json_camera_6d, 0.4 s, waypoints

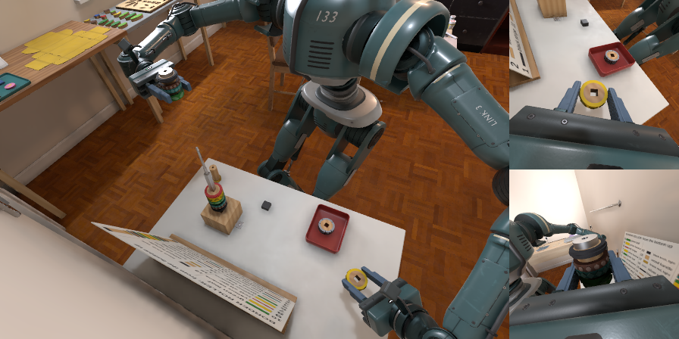R -187 -188 594, 74 50 -46, -67 62 -41, 49. L 244 260 587, -31 -15 94, 89 -41 23, 48. Base. Camera 728, -8 -61 -79
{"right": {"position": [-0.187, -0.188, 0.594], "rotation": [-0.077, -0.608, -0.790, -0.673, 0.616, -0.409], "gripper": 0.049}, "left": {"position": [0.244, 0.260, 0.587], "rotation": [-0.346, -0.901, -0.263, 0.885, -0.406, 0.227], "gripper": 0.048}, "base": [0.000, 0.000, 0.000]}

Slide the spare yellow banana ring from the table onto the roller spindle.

{"right": {"position": [-0.187, -0.188, 0.594], "rotation": [-0.077, -0.609, -0.790, -0.673, 0.616, -0.409], "gripper": 0.039}, "left": {"position": [0.136, 0.157, 0.525], "rotation": [-0.429, -0.859, -0.279, 0.810, -0.502, 0.304], "gripper": 0.038}, "base": [0.000, 0.000, 0.000]}
